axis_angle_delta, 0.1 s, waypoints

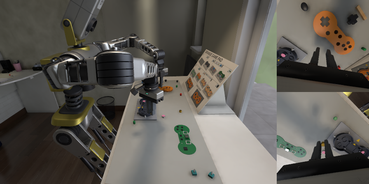R 380 -124 75, 0 0 -100, -71 70 0, 12. L 444 200 69, 0 0 -100, 89 45 0, 22. Base. Camera 370 -725 470, -7 90 -43, 100 4 -7

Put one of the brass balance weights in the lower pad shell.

right position: -1.5 7.3 -0.4; rotation: 0.09 -0.06 -0.99 3.1; gripper: 0.0
left position: 0.0 0.0 -0.3; rotation: 0.15 0.56 -0.82 0.4
base: 0.0 0.0 0.0
